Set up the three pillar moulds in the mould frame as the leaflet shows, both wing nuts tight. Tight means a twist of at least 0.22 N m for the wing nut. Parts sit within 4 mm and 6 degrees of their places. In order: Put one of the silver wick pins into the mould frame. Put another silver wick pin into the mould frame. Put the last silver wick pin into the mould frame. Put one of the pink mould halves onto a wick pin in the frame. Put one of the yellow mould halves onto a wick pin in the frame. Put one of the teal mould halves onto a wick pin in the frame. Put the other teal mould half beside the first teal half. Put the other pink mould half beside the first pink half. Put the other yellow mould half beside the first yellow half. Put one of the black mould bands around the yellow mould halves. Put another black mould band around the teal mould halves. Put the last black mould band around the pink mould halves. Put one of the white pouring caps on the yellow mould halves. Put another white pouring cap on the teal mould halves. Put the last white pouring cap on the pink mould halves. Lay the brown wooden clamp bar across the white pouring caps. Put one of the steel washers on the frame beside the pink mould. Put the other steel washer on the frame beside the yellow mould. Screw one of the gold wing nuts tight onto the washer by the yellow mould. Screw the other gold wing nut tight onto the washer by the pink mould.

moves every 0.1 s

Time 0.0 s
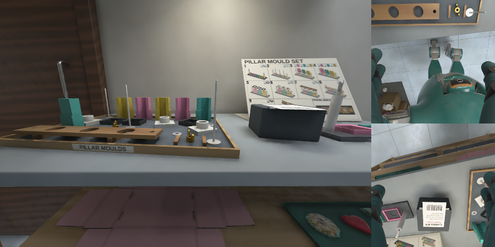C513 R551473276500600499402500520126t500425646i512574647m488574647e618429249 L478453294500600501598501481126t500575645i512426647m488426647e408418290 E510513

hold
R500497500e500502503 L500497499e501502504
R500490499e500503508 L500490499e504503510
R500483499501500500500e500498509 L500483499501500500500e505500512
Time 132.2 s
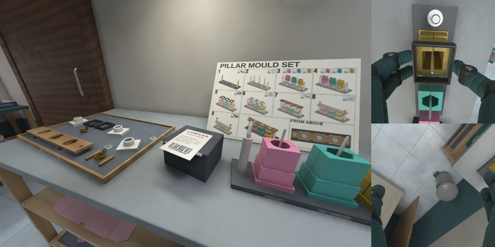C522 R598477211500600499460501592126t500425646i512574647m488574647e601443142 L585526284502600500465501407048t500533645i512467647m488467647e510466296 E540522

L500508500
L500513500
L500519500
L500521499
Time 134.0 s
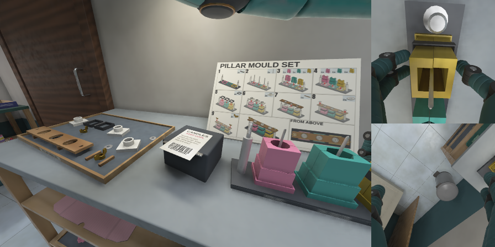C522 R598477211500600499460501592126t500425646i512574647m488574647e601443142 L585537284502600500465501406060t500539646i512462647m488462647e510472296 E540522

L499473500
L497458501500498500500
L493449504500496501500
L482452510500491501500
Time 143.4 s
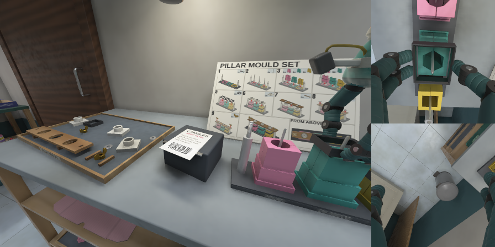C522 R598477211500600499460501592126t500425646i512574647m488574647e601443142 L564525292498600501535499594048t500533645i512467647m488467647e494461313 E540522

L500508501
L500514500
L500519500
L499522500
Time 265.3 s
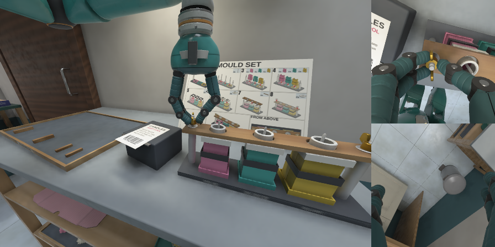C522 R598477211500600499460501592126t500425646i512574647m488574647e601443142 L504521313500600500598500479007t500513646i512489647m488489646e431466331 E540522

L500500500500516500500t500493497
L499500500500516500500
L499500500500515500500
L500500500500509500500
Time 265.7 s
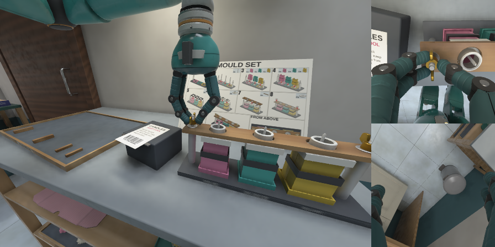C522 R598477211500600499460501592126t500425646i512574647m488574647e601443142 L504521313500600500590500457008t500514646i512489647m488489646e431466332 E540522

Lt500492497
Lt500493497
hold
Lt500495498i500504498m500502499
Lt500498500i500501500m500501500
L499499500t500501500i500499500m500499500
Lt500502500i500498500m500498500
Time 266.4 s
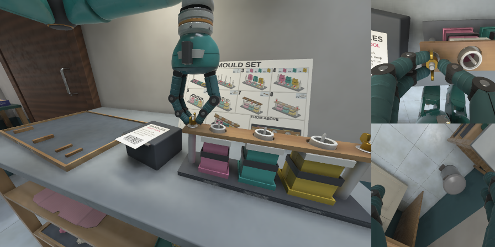C522 R598477211500600499460501592126t500425646i512574647m488574647e601443142 L504521313500600500590500457010t500515646i512488647m488489646e431466332 E540522

Lt500503500i500496500m500496500
L500498500t500504500i500495500m500495500
L499497499t500512499i500488500m500488500
L491497495500495500500t500510499i500489499m500488500
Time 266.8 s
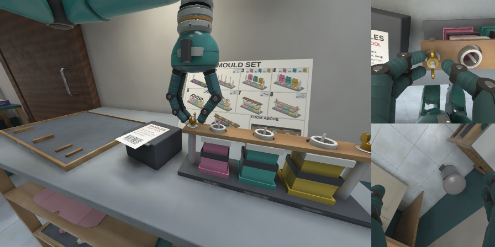C522 R598477211500600499460501592126t500425646i512574647m488574647e601443142 L503520313500600500591500458025t500523646i512480647m488481646e431466331 E540522

L482498491500490500500m500491500
L479499492500488500500
L480500496500487500500i500498500
L482501503500486500500
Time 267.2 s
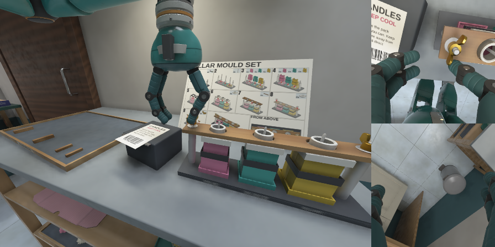C522 R598477211500600499460501592126t500425646i512574647m488574647e601443142 L494520310500600500597500475038t500530646i512474646m488474646e423463330 E540522

L485501509500486500500
L490500513500486500500t500497500
L497500515500485500500t500496500
L505500515500485500500e503497500
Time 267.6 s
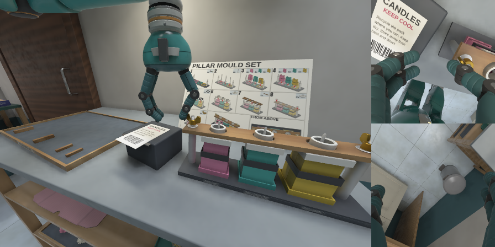C522 R598477211500600499460501592126t500425646i512574647m488574647e601443142 L491520315501600500600499497035t500526645i512474646m488474646e417462328 E540522

L512501513500487501500t500498500
L517500508500492500500
L518501502500497500500t500502500
L517500496500499500500
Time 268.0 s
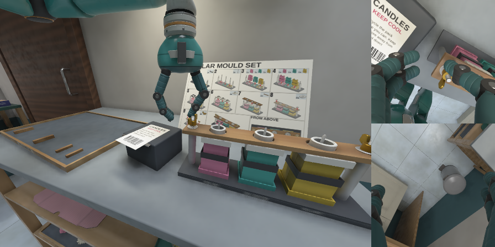C522 R598477211500600499460501592126t500425646i512574647m488574647e601443142 L498521318500600500600500507032t500523645i512474646m488474646e423463330 E540522

L516500489t500504500
L510501484t500505501
L504501481500499500500t500505501
L496500482t500504501
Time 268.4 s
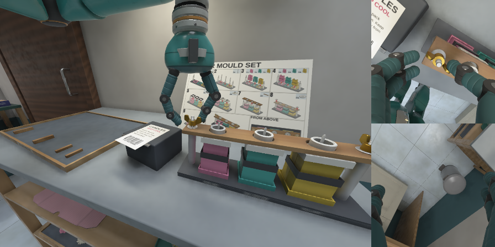C522 R598477211500600499460501592126t500425646i512574647m488574647e601443142 L501521311500600500600500509037t500528646i512474646m488474646e429464331 E540522

L490500484
L485500489
L482500495
L482500503t500497499
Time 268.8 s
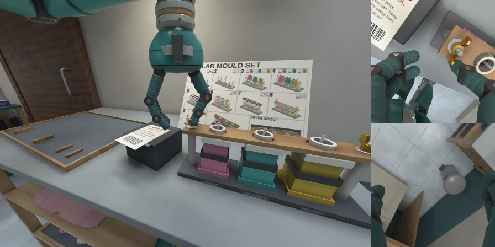C522 R598477211500600499460501592126t500425646i512574647m488574647e601443142 L495521308500600500600500509041t500532646i512474646m488474646e424463330 E540522

L484500509500499500500t500496499
L488501515t500494499
L494501519t500494499
L502500520
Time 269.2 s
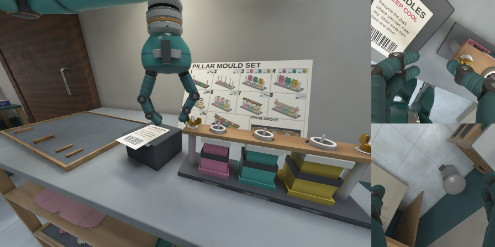C522 R598477211500600499460501592126t500425646i512574647m488574647e601443142 L491521314501600500600499509035t500526645i512474646m488474646e418462328 E540522

L509500518t500498500
L514501512
L518501506500499500500
L519500499t500503501
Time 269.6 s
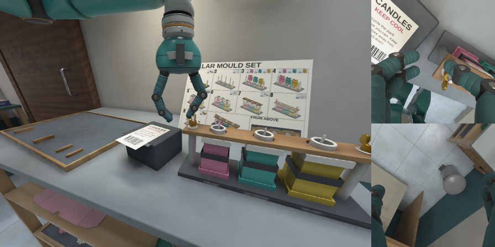C522 R598477211500600499460501592126t500425646i512574647m488574647e601443142 L498521318500600500599500510031t500523645i512474646m488474646e422464329 E540522

L517500492t500504501
L512500486t500505501
L507500483t500505501
L504500488500499500500t500505501
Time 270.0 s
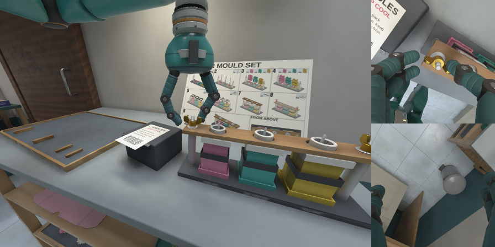C522 R598477211500600499460501592126t500425646i512574647m488574647e601443142 L502521312501600500599499511036t500527646i512474646m488474646e429465331 E540522

hold
L500500499500500500500
L499500500
L499500499
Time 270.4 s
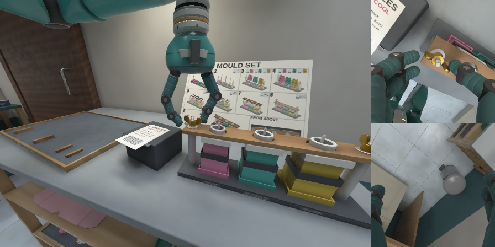C522 R598477211500600499460501592126t500425646i512574647m488574647e601443142 L502521312500600500599500511038t500530646i512474646m488474646e429466331 E540522

L496500493t500499500e499496499
L492500487e495495499
L487500487t500498499
L483501492t500497499
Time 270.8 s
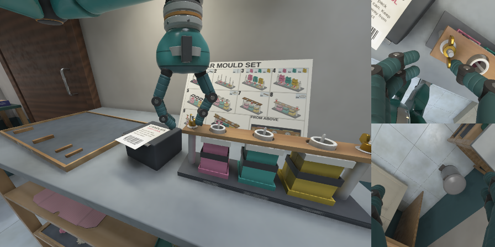C522 R598477211500600499460501592126t500425646i512574647m488574647e601443142 L498521308501600500599499511039t500531646i512474646m488474646e427464331 E540522

L481500499500499500500t500496499
L482500506t500495499
L487500513
L492501517t500495499
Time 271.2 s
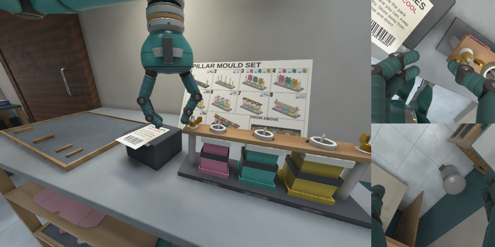C522 R598477211500600499460501592126t500425646i512574647m488574647e601443142 L491521311501600500599499512036t500527645i512474646m488474646e419462328 E540522

L499501519t500496499
L506500519500499500500
L512500515
L516501509t500502501
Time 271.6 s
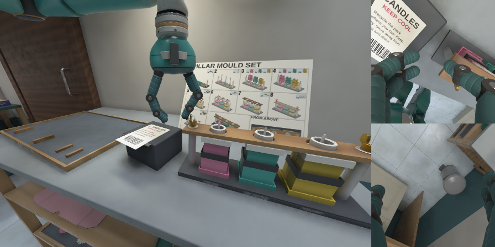C522 R598477211500600499460501592126t500425646i512574647m488574647e601443142 L495521318501600500599499513031t500522644i512474646m488474646e420463329 E540522

L519501501t500503501
L519500494500499500500t500504501
L515500488t500505501
L509500484t500506501
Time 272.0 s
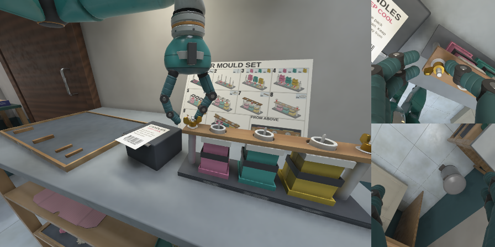C522 R598477211500600499460501592126t500425646i512574647m488574647e601443142 L501521314501600500599500514034t500525645i512474646m488474646e427465331 E540522

L502500482t500505501
L496500481500499500500t500504501
L489500484t500502501
L484501490
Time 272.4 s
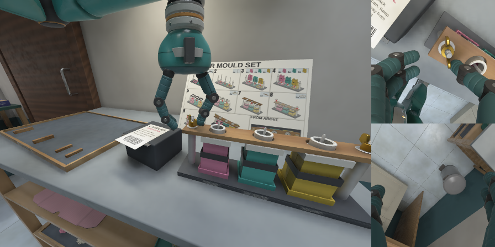C522 R598477211500600499460501592126t500425646i512574647m488574647e601443142 L499521308501600500599499515040t500531646i512474646m488474646e428465331 E540522

L482501497t500498500
L482500503t500496499
L484500510500499501500t500495499e482491494
L488501516t500494499
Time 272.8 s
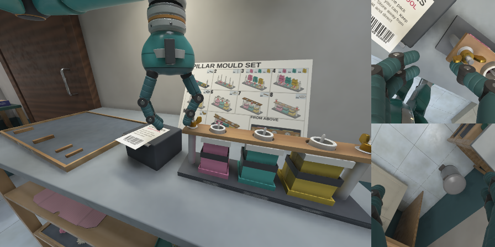C522 R598477211500600499460501592126t500425646i512574647m488574647e601443142 L492522310500600500599500515039t500530646i512474646m488474646e420463329 E540522

L496500519t500494499
L503501520
L510500517
L515500512500498500500
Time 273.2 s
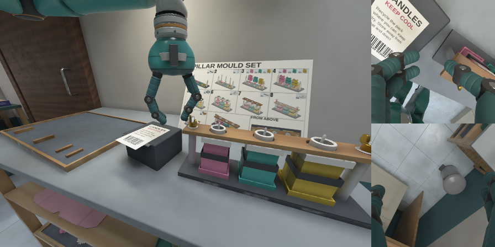C522 R598477211500600499460501592126t500425646i512574647m488574647e601443142 L494522317500600500599500516032t500523645i512474646m488474646e419463328 E540522

L518500504500495500500
L519501496501491500500t500503500
L517501488501489500500t500504501
L513500482500488500500t500505501
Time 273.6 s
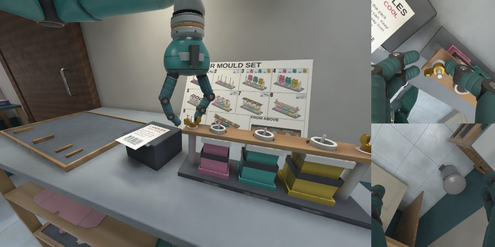C522 R598477211500600499460501592126t500425646i512574647m488574647e601443142 L501522314500600500596500529033t500525645i512474646m488474646e427465331 E540522

L506500479500488500500
L501501481500490500500t500504500
L502500496499494500500t500502500
L505500511
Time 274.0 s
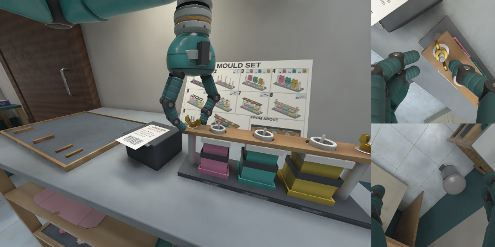C522 R598477211500600499460501592126t500425646i512574647m488574647e601443142 L503522310500600500591500541038t500529646i512474646m488474646e431466331 E540522

L504500511500500500500t500498500
hold
hold
Lt500499500
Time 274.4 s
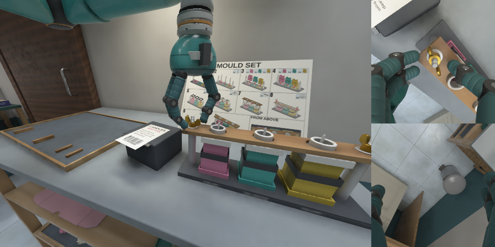C522 R598477211500600499460501592126t500425646i512574647m488574647e601443142 L503522312500600500591500541037t500528646i512474646m488474646e431466331 E540522

Lt500496500i500503500m500504500
Lt500495500i500504500m500505500
L500501500t500495500
Lt500495500i500504500m500505500
